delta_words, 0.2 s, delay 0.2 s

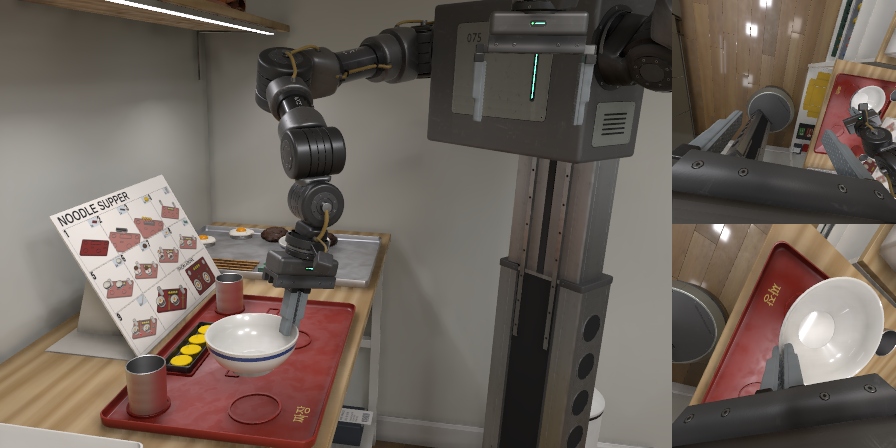R -67 405 841, -19 97 -12, -81 -22 -54, 4. L 244 50 732, 0 100 0, -97 0 23, 110. Base. Camera 1324, 1 26 96, 100 -2 0

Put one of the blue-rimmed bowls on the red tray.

R right 4 down 51 near 19 tipnear 1 ccw 2 tipleft 1 close 3 L right 0 B500500500
